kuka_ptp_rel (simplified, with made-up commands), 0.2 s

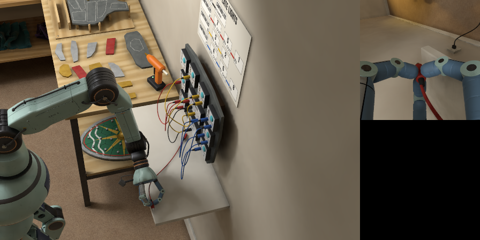R joints 2 56 106 -87 59 22, 451 -235 836, 3 -86 -51, 57 43 -70, 8, tips 0 -11 131, 11 4 132, -11 6 132. Torso joints 304. Base. Camera 168 -1186 2425, 24 63 -74, 95 -31 5

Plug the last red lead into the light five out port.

PTP_REL {A1 -2.47, A2 -6.34, A3 2.37, A4 8.12, A5 -0.38, A6 -6.33}
GRIP(0.0)
SET_thumb({thumb_x 0.0, thumb_y 0.7, thumb_z 0.1})
SET_index({index_x -1.1, index_y -0.5, index_z -1.3})
SET_middle({middle_x 2.3, middle_y -0.6, middle_z -1.9})
